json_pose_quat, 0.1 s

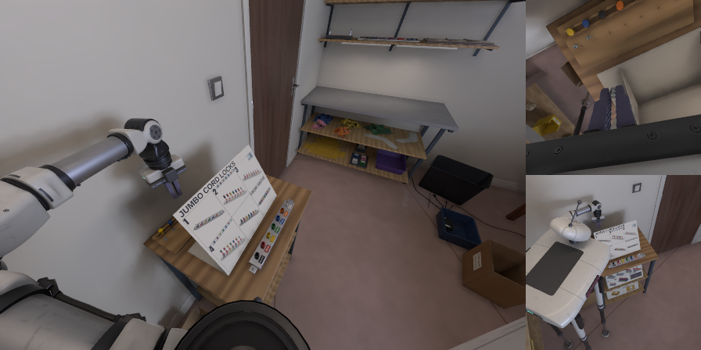R 718 160 239, -6 -4 -100, 59 -81 0, 8. Base. Camera 251 -21 682, 72 -19 -66, -25 -97 0
{"arm": {"position": [0.718, 0.160, 0.239], "rotation": [0.012, 0.949, 0.312, -0.034], "gripper": 0.008}, "base": [0.000, 0.000, 0.000]}

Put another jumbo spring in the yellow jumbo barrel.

{"arm": {"position": [0.720, 0.138, 0.288], "rotation": [0.010, 0.972, 0.232, -0.035], "gripper": 0.000}}
